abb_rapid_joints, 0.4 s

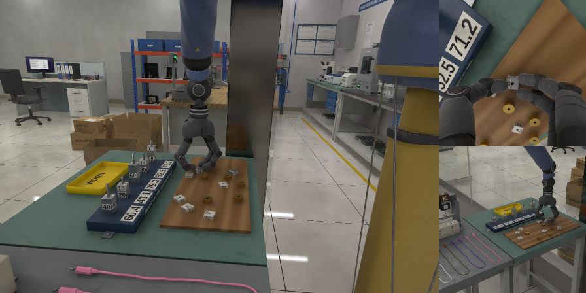R joints -32 97 -103 102 44 -3 -28, -215 -798 21, 0 0 -100, -39 92 -1, 17, tips 0 -21 159, 15 19 160, -15 19 160. Torso joints 902. Base. Camera 629 -837 373, -94 12 -31, 12 99 3
MoveAbsJ [-31.6,97.2,-102.5,102.3,44.2,-3.4,-27.8], vmax, fine, tool0;
g_MoveTo 16.6;
Set_thumb [0.0,-20.5,158.6];
Set_index [15.2,18.5,160.0];
Set_middle [-15.2,18.6,159.7];
Set_torso [902.3];
Set_base [0.0,0.0,0.0];

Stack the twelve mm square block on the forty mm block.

MoveAbsJ [-31.8,99.8,-102.6,103.5,44.3,-1.9,-25.7], vmax, fine, tool0;
g_MoveTo 1.8;
Set_thumb [0.0,-11.6,153.6];
Set_index [15.2,10.5,156.0];
Set_middle [-15.2,12.6,157.1];
Set_base [0.0,0.1,0.0];
